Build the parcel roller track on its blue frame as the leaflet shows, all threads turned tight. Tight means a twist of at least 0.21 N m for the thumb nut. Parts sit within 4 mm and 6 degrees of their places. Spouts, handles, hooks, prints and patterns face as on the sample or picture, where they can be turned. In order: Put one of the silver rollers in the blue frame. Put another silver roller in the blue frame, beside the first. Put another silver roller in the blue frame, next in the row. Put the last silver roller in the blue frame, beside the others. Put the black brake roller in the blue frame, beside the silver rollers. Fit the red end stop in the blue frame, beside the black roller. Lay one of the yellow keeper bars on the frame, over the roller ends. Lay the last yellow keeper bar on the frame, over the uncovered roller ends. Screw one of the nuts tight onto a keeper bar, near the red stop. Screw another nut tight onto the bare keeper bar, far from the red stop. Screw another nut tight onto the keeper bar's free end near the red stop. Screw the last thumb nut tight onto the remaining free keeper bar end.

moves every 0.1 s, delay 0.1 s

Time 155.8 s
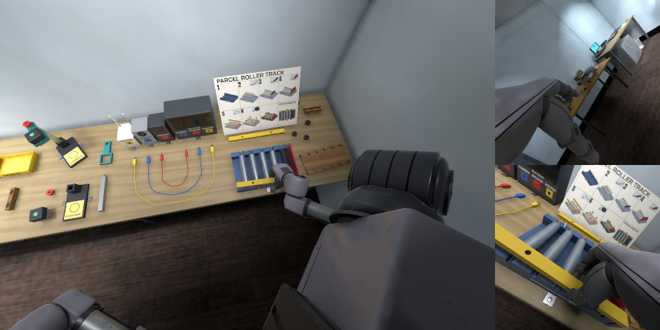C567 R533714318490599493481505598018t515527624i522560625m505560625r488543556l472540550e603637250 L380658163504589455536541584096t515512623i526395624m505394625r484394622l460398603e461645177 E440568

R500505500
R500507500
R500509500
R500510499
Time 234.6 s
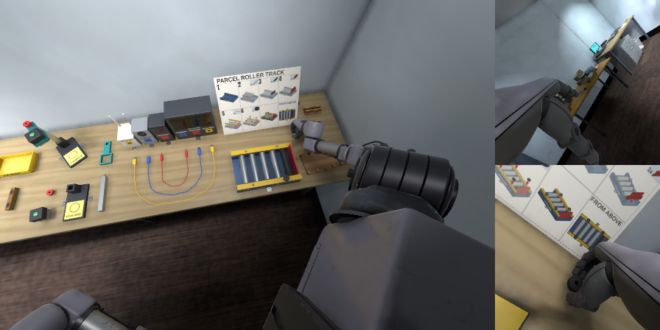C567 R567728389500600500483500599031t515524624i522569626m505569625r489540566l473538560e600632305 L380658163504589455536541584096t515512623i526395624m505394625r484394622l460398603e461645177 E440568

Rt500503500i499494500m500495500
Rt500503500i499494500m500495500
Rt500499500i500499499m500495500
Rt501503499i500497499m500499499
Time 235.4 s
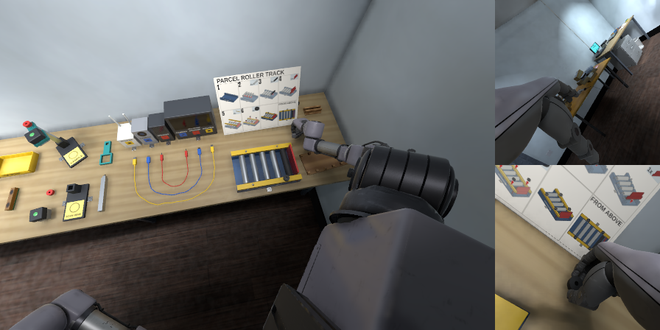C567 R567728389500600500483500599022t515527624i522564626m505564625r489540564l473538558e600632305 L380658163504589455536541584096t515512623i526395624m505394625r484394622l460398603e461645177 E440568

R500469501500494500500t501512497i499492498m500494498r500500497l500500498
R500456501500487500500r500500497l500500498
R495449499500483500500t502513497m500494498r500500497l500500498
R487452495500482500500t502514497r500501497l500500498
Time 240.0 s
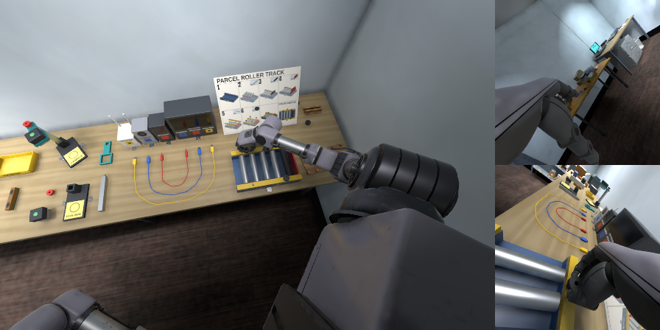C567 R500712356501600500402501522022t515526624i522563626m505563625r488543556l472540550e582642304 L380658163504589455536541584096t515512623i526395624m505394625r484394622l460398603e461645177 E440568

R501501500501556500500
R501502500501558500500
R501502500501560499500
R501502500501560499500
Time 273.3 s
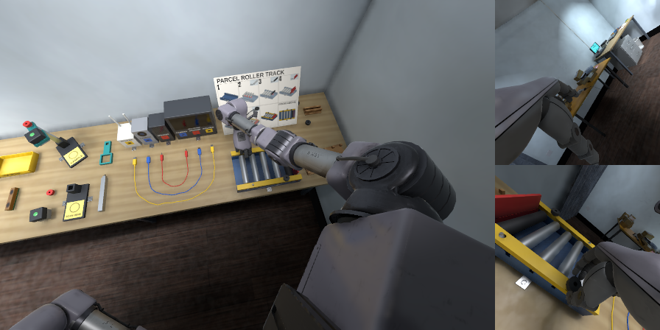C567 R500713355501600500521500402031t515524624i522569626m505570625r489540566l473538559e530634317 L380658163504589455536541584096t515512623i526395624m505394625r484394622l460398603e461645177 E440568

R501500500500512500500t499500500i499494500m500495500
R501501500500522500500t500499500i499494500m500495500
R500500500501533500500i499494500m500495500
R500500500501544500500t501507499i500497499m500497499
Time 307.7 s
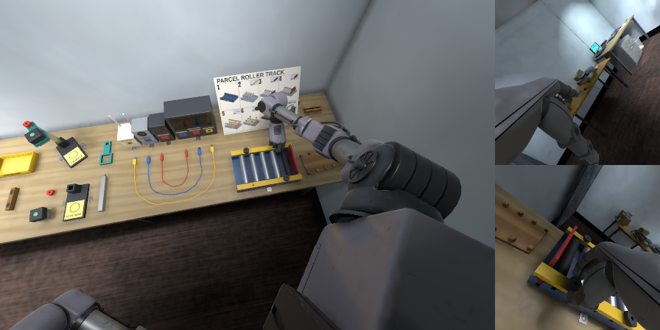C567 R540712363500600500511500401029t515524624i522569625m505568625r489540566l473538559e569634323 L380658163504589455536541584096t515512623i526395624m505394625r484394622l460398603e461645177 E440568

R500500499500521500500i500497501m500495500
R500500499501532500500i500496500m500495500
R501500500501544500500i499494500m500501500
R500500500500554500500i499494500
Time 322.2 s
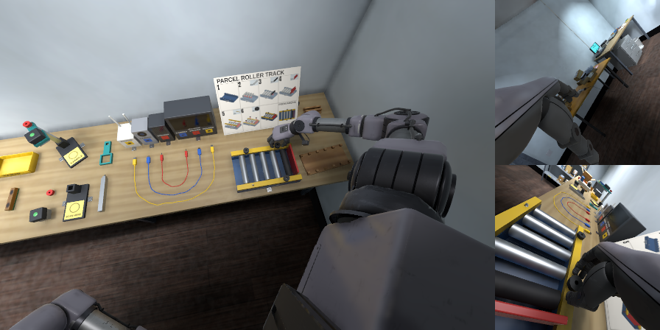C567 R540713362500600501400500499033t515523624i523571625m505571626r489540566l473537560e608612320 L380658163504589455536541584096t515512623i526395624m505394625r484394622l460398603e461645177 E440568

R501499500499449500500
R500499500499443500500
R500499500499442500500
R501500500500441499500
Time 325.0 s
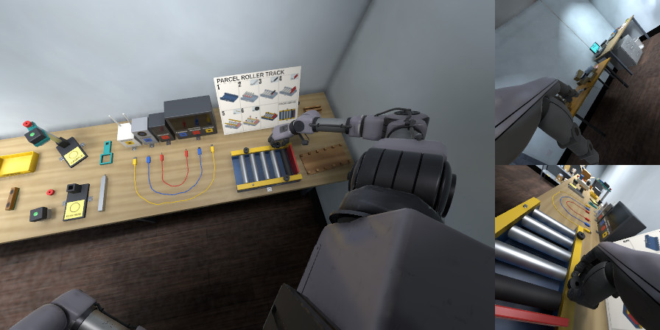C567 R540713362501600499401501511020t515528624i522562625m505565625r489540559l473537554e608612320 L380658163504589455536541584096t515512623i526395624m505394625r484394622l460398603e461645177 E440568

R500500501501531500500
R500500501501530500500m500484493r500501499l500501498
R500499501501530500500
R500500501501532500500
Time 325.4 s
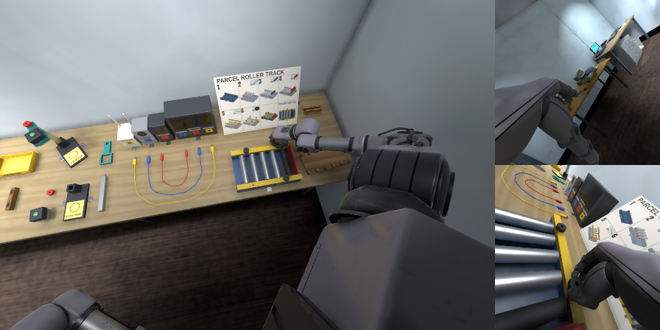C567 R539713362500600499415501552020t515528624i522563625m505565625r488542557l473539552e612619309 L380658163504589455536541584096t515512623i526395624m505394625r484394622l460398603e461645177 E440568

R501500501501539500500r500501499l500501499
R501500501501545499500
R501500502501551499500
R501499502501555499500
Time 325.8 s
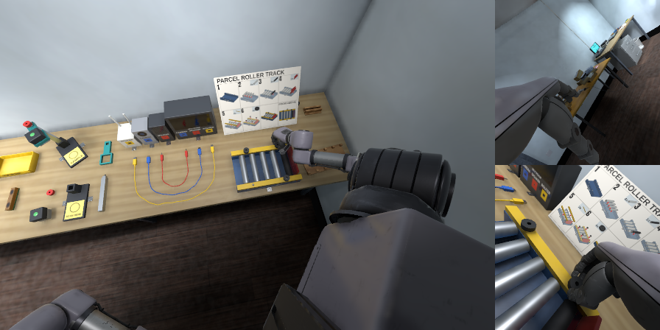C567 R539713363500600499456501590020t515528624i522563625m505564625r488543556l472540551e610628297 L380658163504589455536541584096t515512623i526395624m505394625r484394622l460398603e461645177 E440568

R501499501501558499500
R501499501500558499500
R501499501500557499500
R501499500500557499500
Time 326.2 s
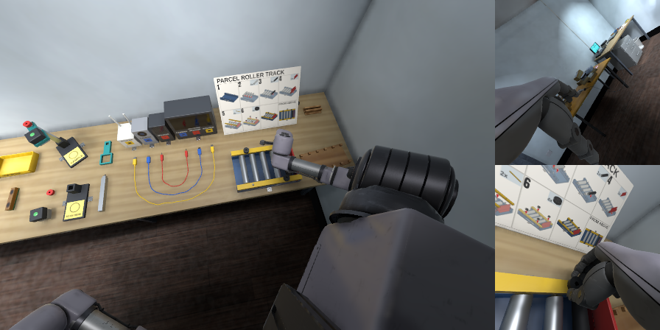C567 R539713363499600500537500593020t515528624i522562625m505564625r488543556l472540551e594642289 L380658163504589455536541584096t515512623i526395624m505394625r484394622l460398603e461645177 E440568

R501499500500558499500
R501499500499557499500
R501499499499554499500
R501499499499549499500
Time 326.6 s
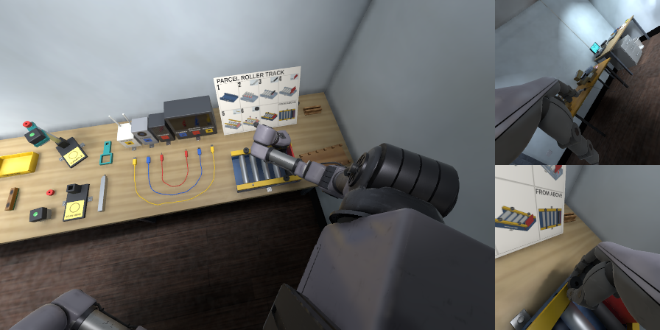C567 R540713364499600500593500536020t515528624i522562625m505564625r488543556l472540551e574648294 L380658163504589455536541584096t515512623i526395624m505394625r484394622l460398603e461645177 E440568

R500499499499533499500
R500499499499513500500
hold
hold
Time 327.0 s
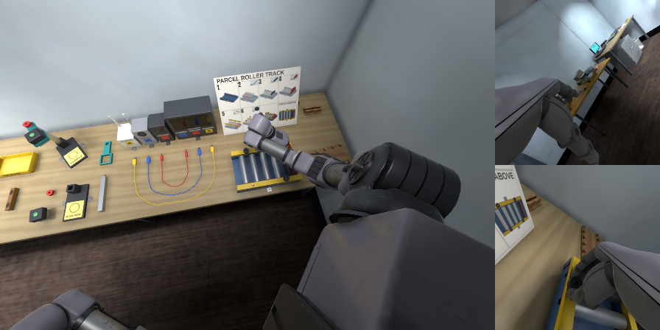C567 R540713363500600500600500498020t516528624i522562625m505564625r488543556l472540551e564647302 L380658163504589455536541584096t515512623i526395624m505394625r484394622l460398603e461645177 E440568

R500500499500500500500
hold
hold
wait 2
R500499500499497501500t500514496i499493498m500492497
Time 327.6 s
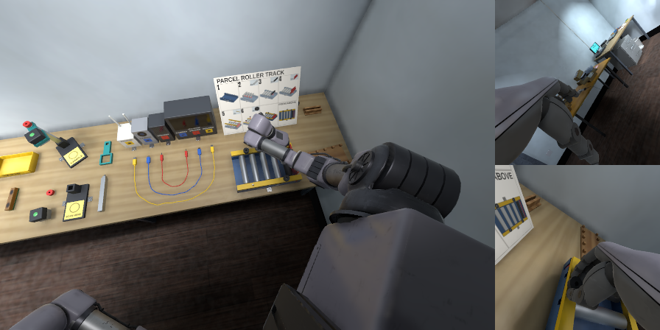C567 R540713364501600501600499497020t516528624i522562625m505564625r488543556l472540551e564647302 L380658163504589455536541584096t515512623i526395624m505394625r484394622l460398603e461645177 E440568

R499499500499494501500t500499500i500499500m500499500
R499499499500491500500i500501500m500501500
R499499499500487500500
R499500500500478501500t499500500i500500499m500501500
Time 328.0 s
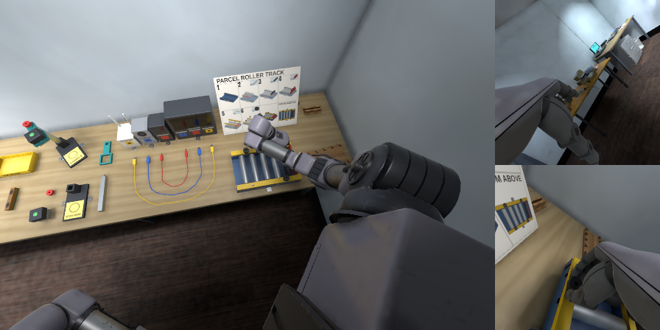C567 R540713363500600500600500506024t516526624i522565626m505566626r488543556l472540551e565647301 L380658163504589455536541584096t515512623i526395624m505394625r484394622l460398603e460645177 E440568

R500500501500468501500t500499500i500500499
R500501500500457500500t500496500i500504500m500505500
R500501499500448500500t499495500i501506500m500505499r500498505l500499504
R500501499500444500500t499497500r500497506
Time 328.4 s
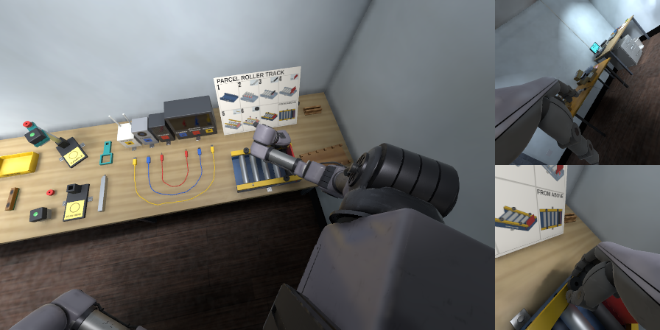C567 R540713364500600500584500554030t516523624i522567625m505569626r488543556l472540551e573648294 L380658163504589455536541584096t515512623i526395624m505394625r484394622l460398603e461645177 E440568

R500500500500443501500t499500500i500502500m500501500r500498508l500499504
R500499500500443501500l500499504
R500499499500444501500r500500504l500499504
R500500499500444501500t500501500l500499503
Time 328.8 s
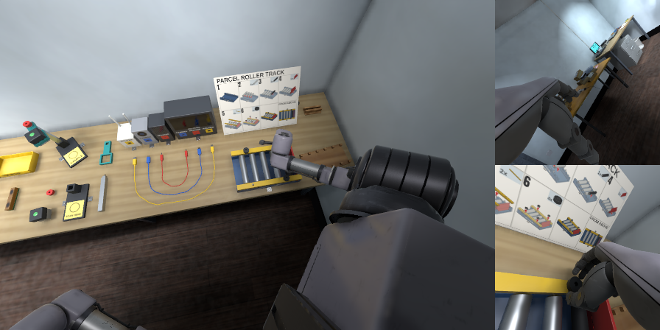C567 R539713363501600499519500598034t515522624i523571625m505571625r489540565l473538557e593642289 L380658163504589455536541584096t515512623i526395624m505394625r484394622l460398603e461645177 E440568

R500500499500444502500
R500500499500447502500l500500501
R501499499500451501500
R501499500500456501500
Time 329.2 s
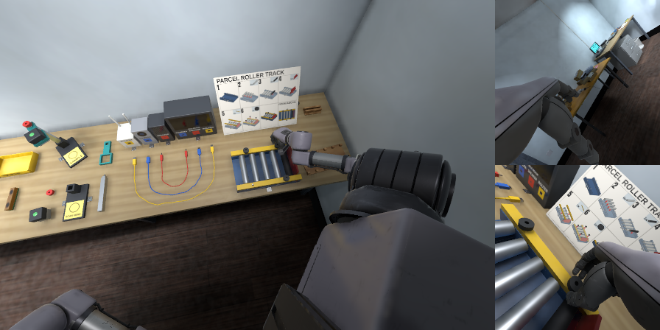C567 R539713362501600500444500583033t515523624i523571625m505571625r489540566l473538559e609629296 L380658163504589455536541584096t515512623i526395624m505394625r484394622l460398603e460645177 E440568

R501499501499464501500
R500500501499468501500
R500500500500469500500
R501499500500470500500
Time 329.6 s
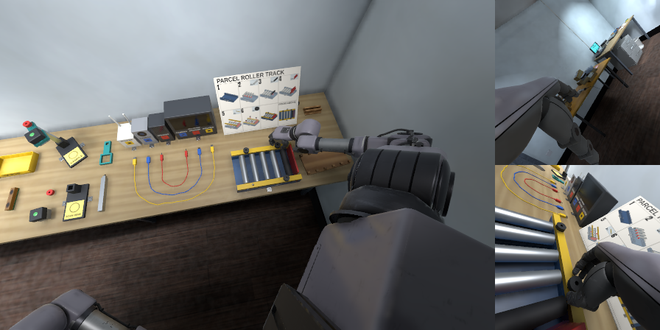C567 R540713362500600500410500543033t515523624i523571625m505571625r489540566l473538559e612619308 L380658163504589455536541584096t515512623i526395624m505394625r484394622l460398603e460645177 E440568

R501499500499470500500
R500499501499470500500
R500499500499466500500
R500499500499458500500
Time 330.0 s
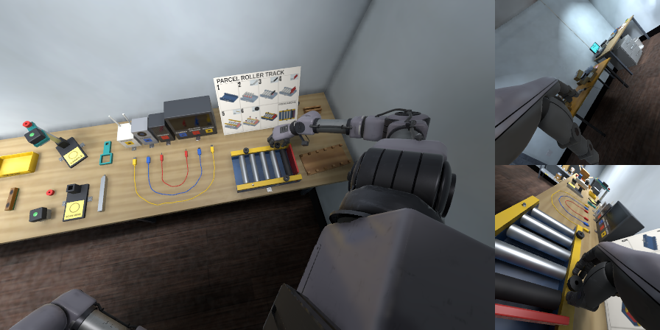C567 R540713362500600501400500502033t515523624i523571625m505571625r489540566l473538559e609612319 L380658163504589455536541584096t515512623i526395624m505394625r484394622l460398603e461645177 E440568

R500498500499449500500
R500499500499446500500
R501500500499445500500
R501500500499449499500
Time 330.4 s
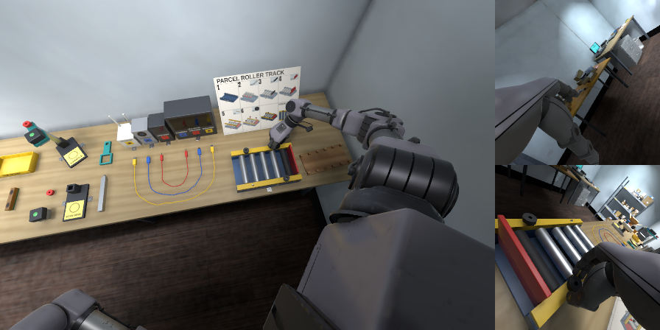C567 R540713362499600501424500436033t515523624i523571625m505571625r489540566l473538559e597619324 L380658163504589455536541584096t515512623i526395624m505394625r484394622l460398603e461645177 E440568

R500499500499458499500
R501500500499475498500
R501500500500490498500
hold
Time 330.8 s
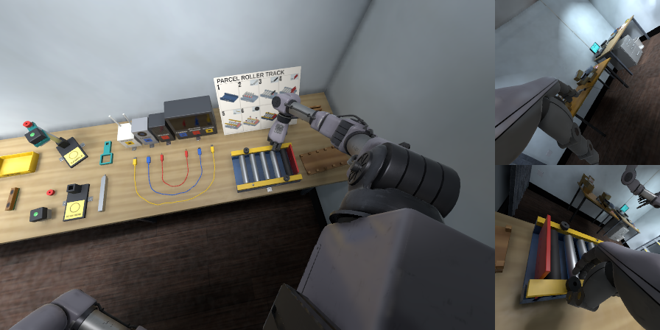C567 R540713363499600500463499407033t515523624i523571625m505571625r489540566l473538559e581628325 L380658163504589455536541584096t515512623i526395624m505394625r484394622l460398603e461645177 E440568

hold
R500500500500503500500t500502500i500498500m500497500
R500500500500505500500t500505500i500495500m500495500
R501500500500508499500m500494500
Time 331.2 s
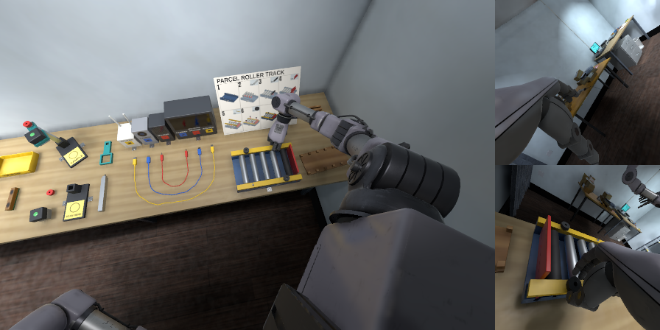C567 R540712363499600500461500408031t515524624i522569625m505569626r489540566l473538559e581628324 L380658163504589455536541584096t515512623i526395624m505394625r484394622l460398603e461645177 E440568

R501500500500512500500t500499500i500495500m500494500
R500501499500522500500i500495500m500494500
R500501499500532500500i500495500m500499500
R500500500500544500500t501506499i500498499m500497498
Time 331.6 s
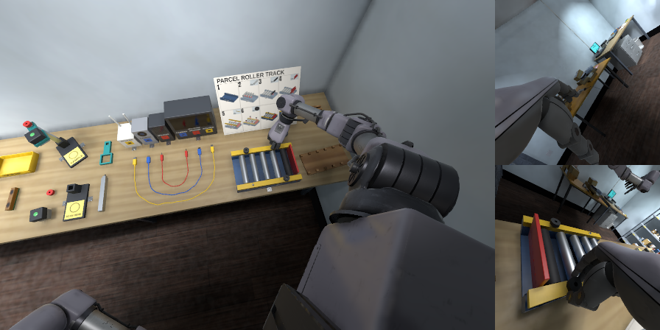C567 R540713362500600500440500420025t515523624i522563626m505563626r489540566l473538559e586626324 L380658163504589455536541584096t515512623i526395624m505394625r484394622l460398603e461645177 E440568

R500499501500551500500t502517496i500494497m500492496r500500498l500500498
R500499501500548501500t503526492i499489496m500487494r500500497
R500499501500540501500t503527491i499486495m500484493r500500497l500500497
R500500501501535500500r500500497
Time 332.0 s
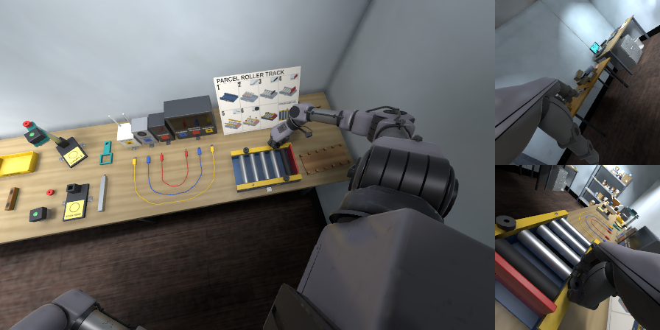C567 R540713362500600499404500474020t515528624i522562625m505564626r489540564l473538558e602616323 L380658163504589455536541584096t515512623i526395624m505394625r484394622l460398603e460645177 E440568

R500500501501534500500t502525491r500500497l500500498
R501500501501532500500m500484493r500500497l500500498
R501500502501531500500r500500497l500500498
R501499502501530500500
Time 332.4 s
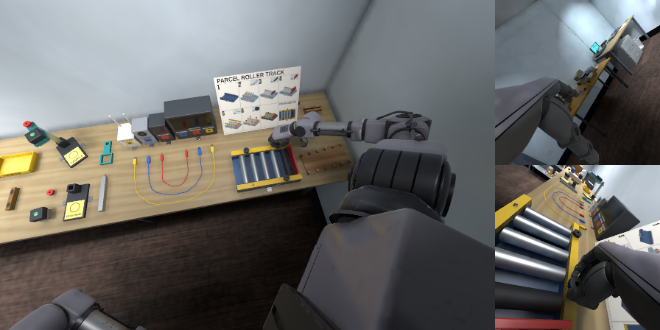C567 R540713362501600499402501521020t515528624i522562625m505564626r489540560l473538555e610613318 L380658163504589455536541584096t515512623i526395624m505394625r484394622l460398603e461645177 E440568

R501499501501530500500r500501498l500501498
R500499501501531500500
R501500501501533500500
R501500502501534500500r500501499l500501498
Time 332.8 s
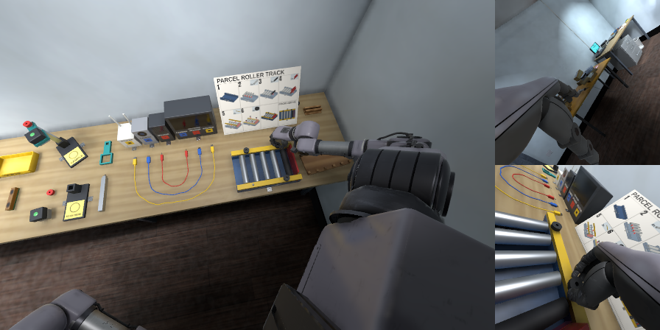C567 R539713362500600499420501560020t515528624i522562625m505564626r488541558l473539553e613621306 L380658163504589455536541584096t515512623i526395624m505394625r484394622l460398603e461645177 E440568

R501499502501535500500
R501499502501535499500
R501499501501535499500t502522492i499488496m500485493r500501499l500501500
R501499501501534499500t503525491i499487496m500483493l500501500
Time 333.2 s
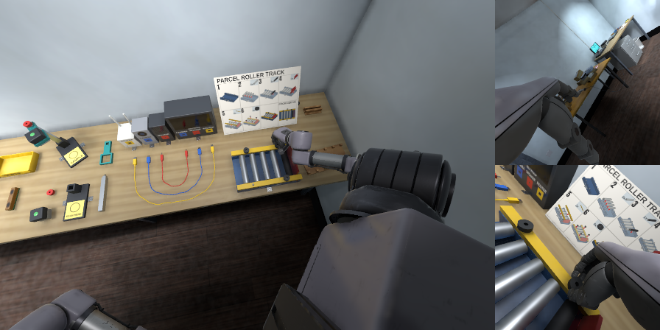C567 R539713363500600499458500591020t514528624i522562625m505564626r488542557l472540551e610629297 L380658163504589455536541584096t515512623i526395624m505394625r484394622l460398603e461645177 E440568

R502499501500534500500r500501499
R503499501500529499500t506526491i499488496m500482492
R503500501500521499500t508526491
R501500500500500500500
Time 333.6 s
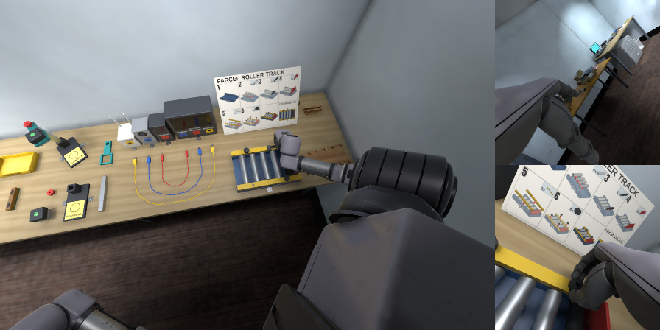C567 R539713363499600500500500600020t510528624i522561625m505565626r488543556l472540551e602637290 L379658163503589455536541584096t515512623i526395624m505394625r484394622l460398603e461645177 E440568

hold
Rt510526491i499489496
hold
hold
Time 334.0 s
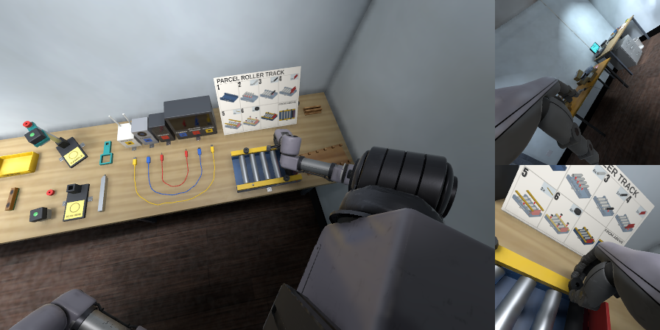C567 R539713363499600500497500600020t511527624i522561625m505565626r488543556l472540551e601637290 L380658163504589455536541584096t515512623i526395624m505394625r484394622l460398603e461645177 E440568

R501500500500501500500
R501500500500505500500
R501500500500510500500t510527491
R501500500499512499500
R501500500499512499500
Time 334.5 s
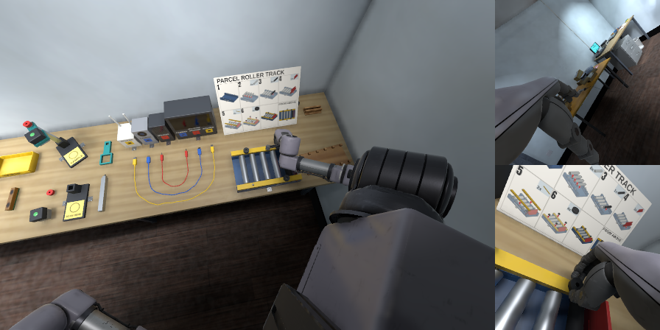C567 R539713363498600500503500600020t511527624i522561625m505565626r488543556l472540551e600638290 L380658163504589455536541584096t515512623i526395624m505394625r484394622l460398603e461645177 E440568

R501500500500508500500
hold
Rt512528490i499490496
hold
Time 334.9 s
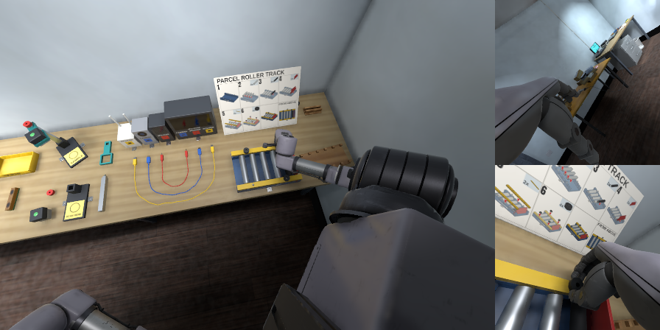C567 R539713363499600500513500599021t511527624i522560625m505565626r488543556l472540551e598640289 L380658163504589455536541584096t515512623i526395624m505394625r484394622l460398603e461645177 E440568

Rt509521493i499492497m500486494
Rt502507498i500497499m500495498
Rt499500500i500501500m500501500
Rt499500500
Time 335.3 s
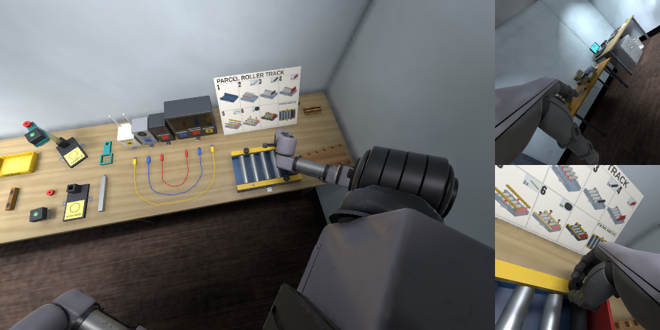C567 R539713363499600500513500599022t511526624i522561625m505565626r488543556l472540551e598640289 L380658163504589455536541584096t515512623i526395624m505394625r484394622l460398603e461645177 E440568

Rt501500500i500501500
Rt501500500i500501500m500501500
R501500499t501497500i500502500m500503500
Rt501495500i501507500m500506499r500499503l500499502
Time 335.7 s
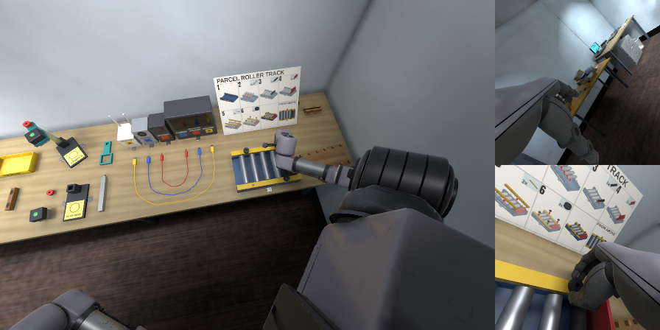C567 R539713363499600500514500599026t511524624i522564625m505567626r488543556l472540551e598640289 L380658163504589455536541584096t515512623i526395624m505394625r484394622l460398603e461645177 E440568

Rt502496500i501508500m500504499r500499505l501498505
Rt502500500m500501499r500499505l501498506
R500498500t502502500i500502500r500499505l500499505
R500491500r500499505l500499503
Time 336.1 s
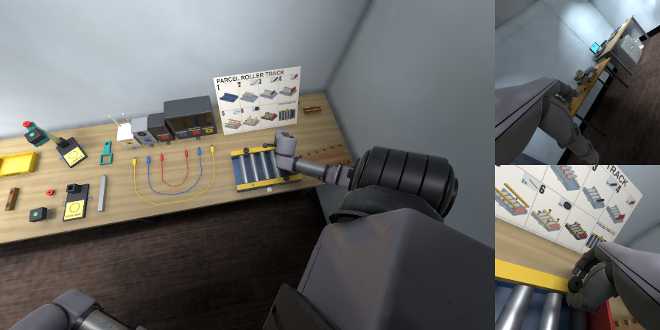C567 R539713363499600500514500599036t514521624i523572625m505571625r488542561l473538556e598640289 L380658163504589455536541584096t515512623i526395624m505394625r484394622l460398603e461645177 E440568

R500484501500498500500i500499500r500499504l500499502
R502483505500493499500
R504486509500489499500l500500501
R505491512500489500500
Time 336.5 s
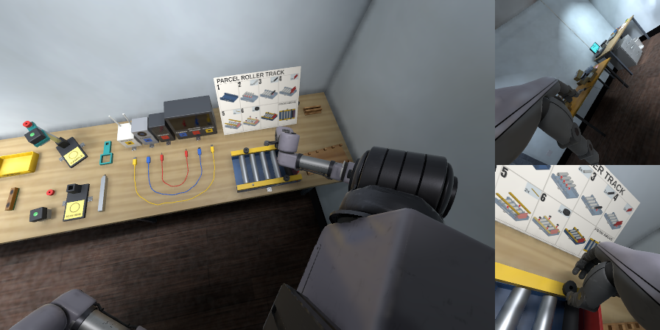C567 R539707364499600500507500600034t514522624i523571625m505571625r489540565l473537559e601637292 L380658163504589455536541584096t515512623i526395624m505394625r484394622l460398603e461645177 E440568

R505496512499492500500r500500501
R503499508
R502499503500499500500
hold
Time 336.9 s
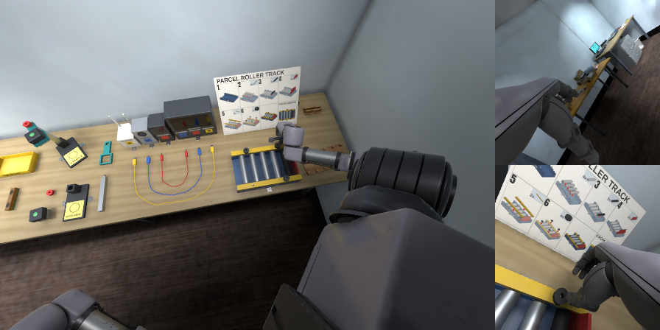C567 R541705368500600499498501600034t514522624i523571625m505571625r489540566l473537559e606631298 L380658163504589455536541584096t515512623i526395624m505394625r484394622l460398603e461645177 E440568

R500500500
B500499500
B503492495
B507479486
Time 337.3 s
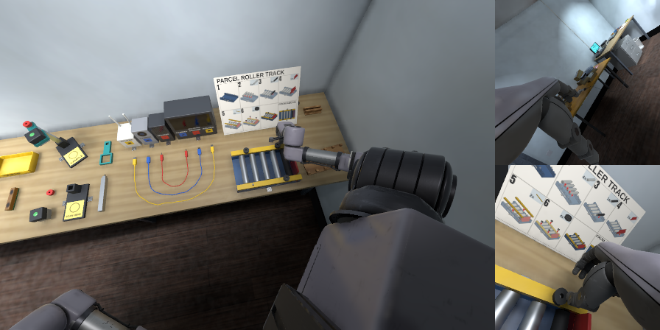C567 R541705368499600500498500600034t514522624i523571625m505571625r489540566l473537559e606631299 L380658163504589455536541584096t515512623i526395624m505394625r484394622l460398603e461645177 E440568

B511463477
B515451470
B517445466
R500500500 B517444465
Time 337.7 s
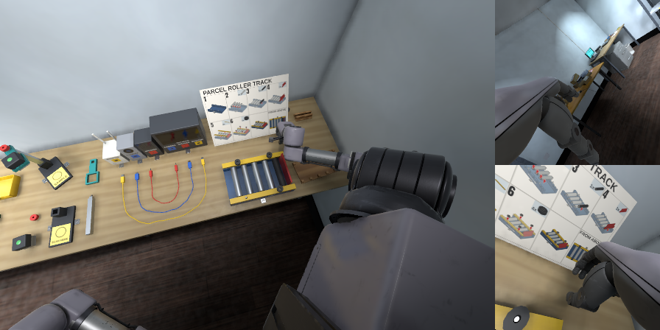C568 R540706369500600500500500600034t514522624i523571625m505571625r489540566l473537559e602631296 L375659167503589455538541583096t515512623i526395624m505394625r484394622l460398603e456645176 E440568

B515449468
B512460474
B508473483
B504488492
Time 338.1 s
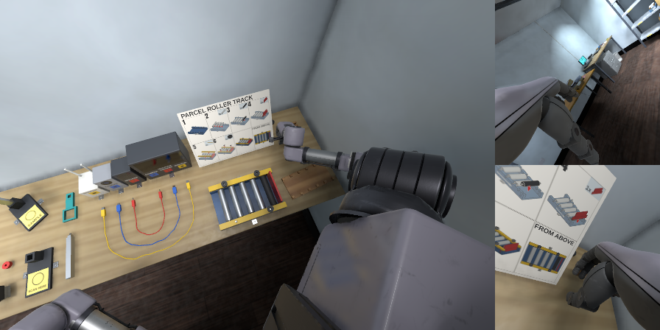C568 R539701376499600500499500600034t514522624i523571625m505571625r489540566l473537559e602627304 L376654172503589455537541583096t515512623i526395624m505394625r484394622l460398603e456641183 E440568

hold
hold
hold
hold
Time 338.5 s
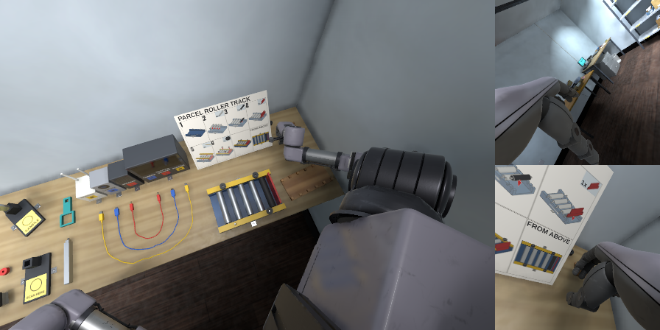C568 R539705369499600499497501600034t514522624i523571625m505571625r489540566l473537559e604631300 L379658163504589455536541584096t515512623i526395624m505394625r484394622l460398603e460645178 E440568

hold
hold
hold
R501501506500497500500t501498500i500502500m500502500
R502503513500493500500
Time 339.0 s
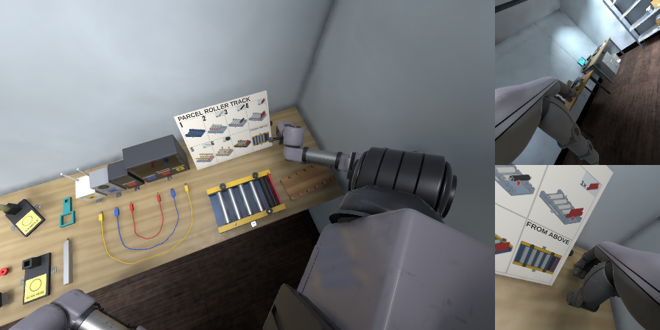C568 R539705369499600500497500600034t514522624i523571625m505571625r489540566l473537559e604631300 L379658163504589455536541584096t515512623i526395624m505394625r484394622l460398603e459645178 E440568

R504504523500489500500i500502500
R503507531500485500500
R500510537500483500500
R497513540500483500500
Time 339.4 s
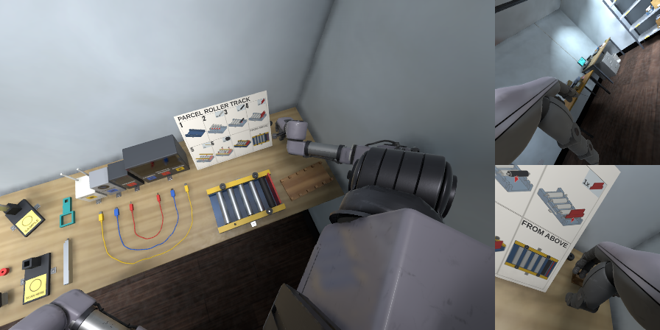C568 R540707378500600499483501598037t515521624i523573625m505573625r489540566l473537559e604628306 L379658163504589455536541584096t515512623i526395624m505394625r484394622l460398603e459645178 E440568

R494514540501484500500
R491515539501486500500
R489515534501489500500
R487515531500491500500
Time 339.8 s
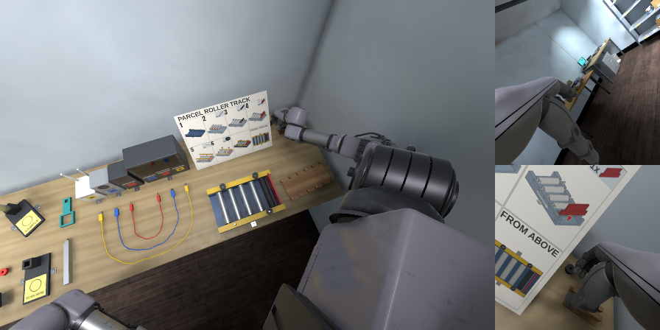C568 R538713394500600500461500592038t515521624i523573625m505573625r489540566l473537559e593631313 L379658163504589455536541584096t515512623i526395624m505394625r484394622l460398603e459645178 E440568

R489513524500493500500
R492509518501495500500
R496505510501497499500
R498503504
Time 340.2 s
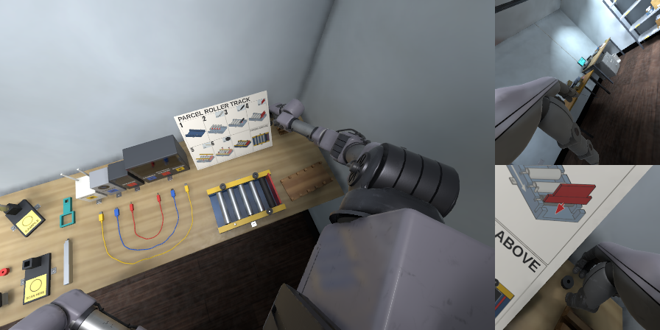C568 R533718405499600500451500587038t515521624i523573625m505573625r489540566l473537559e579635318 L379658163504589455536541584096t515512623i526395624m505394625r484394622l460398603e460645178 E440568

hold
R500500500500500500500
hold
hold
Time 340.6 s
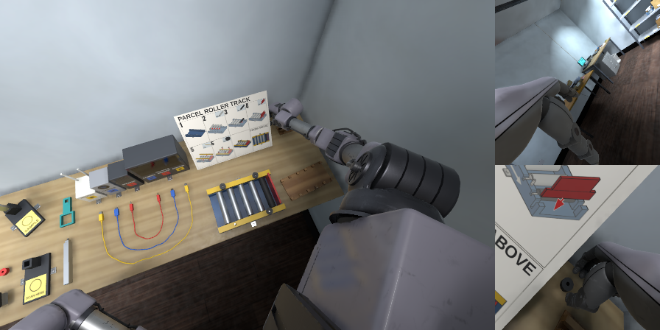C568 R533719406500600500450500587038t515521624i523573625m505573625r489540566l473537559e576635319 L379658163504589455536541584096t515512623i526395624m505394625r484394622l460398603e459645178 E440568

hold
R497505503
R494510505
R494514503
R497516501
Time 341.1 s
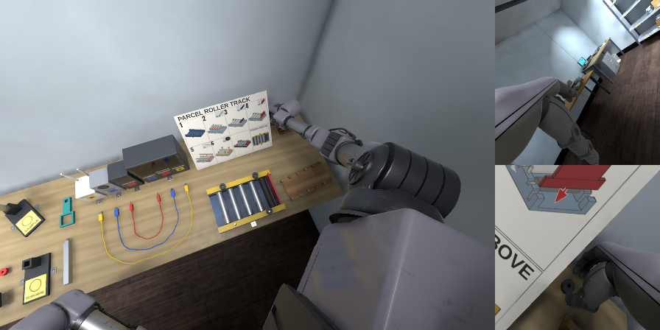C568 R531722407500600500450500587038t515521624i523573625m505573625r489540566l473537559e572636320 L379658163504589455536541584096t515512623i526395624m505394625r484394622l460398603e459645178 E440568

R500516500
R500513501
R500508500
hold
